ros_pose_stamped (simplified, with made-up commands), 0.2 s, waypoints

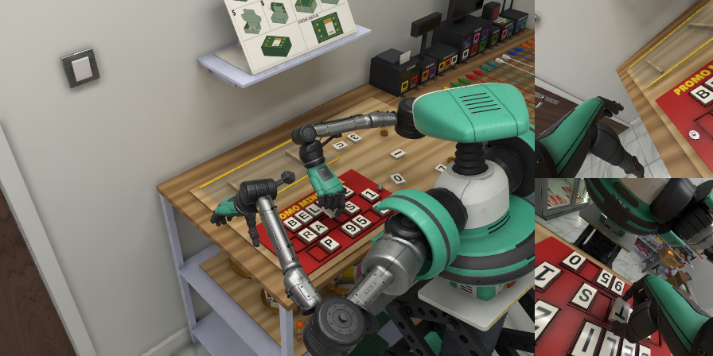R 386 131 906, 0 0 -100, -100 9 0, 24, tips 15 20 124, 15 73 125, 6 45 63, -10 42 56, -22 42 51. L 420 415 981, -1 1 -100, -100 0 1, 96, tips 15 12 123, 21 -106 124, 4 -106 125, -13 -107 122, -28 -104 102. Base. Camera -390 949 1898, 62 -48 -62, -64 -77 -5
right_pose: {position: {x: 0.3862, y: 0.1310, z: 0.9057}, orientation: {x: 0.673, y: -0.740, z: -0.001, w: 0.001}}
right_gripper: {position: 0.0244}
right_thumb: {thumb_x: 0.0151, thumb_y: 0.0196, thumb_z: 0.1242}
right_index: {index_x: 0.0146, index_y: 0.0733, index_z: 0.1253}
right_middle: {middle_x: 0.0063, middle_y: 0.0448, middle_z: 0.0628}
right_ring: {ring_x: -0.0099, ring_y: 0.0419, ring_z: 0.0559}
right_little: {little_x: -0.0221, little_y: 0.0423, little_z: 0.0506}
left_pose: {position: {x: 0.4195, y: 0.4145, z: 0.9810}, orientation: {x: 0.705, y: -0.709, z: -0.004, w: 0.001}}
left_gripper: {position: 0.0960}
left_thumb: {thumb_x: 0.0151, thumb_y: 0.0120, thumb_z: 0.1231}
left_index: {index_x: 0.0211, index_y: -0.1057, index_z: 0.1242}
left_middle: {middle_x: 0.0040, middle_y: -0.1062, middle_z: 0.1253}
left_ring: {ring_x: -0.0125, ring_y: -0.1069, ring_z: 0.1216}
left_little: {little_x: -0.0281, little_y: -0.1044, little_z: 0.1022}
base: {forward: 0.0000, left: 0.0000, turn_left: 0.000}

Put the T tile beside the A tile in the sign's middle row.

right_pose: {position: {x: 0.3797, y: 0.1424, z: 0.8950}, orientation: {x: 0.699, y: -0.715, z: -0.002, w: -0.001}}
right_gripper: {position: 0.0093}
right_thumb: {thumb_x: 0.0159, thumb_y: 0.0350, thumb_z: 0.1214}
right_index: {index_x: 0.0164, index_y: 0.0584, index_z: 0.1225}
right_ring: {ring_x: -0.0100, ring_y: 0.0421, ring_z: 0.0558}
right_little: {little_x: -0.0217, little_y: 0.0420, little_z: 0.0510}
left_pose: {position: {x: 0.4194, y: 0.4136, z: 0.9812}, orientation: {x: 0.708, y: -0.707, z: 0.000, w: 0.000}}
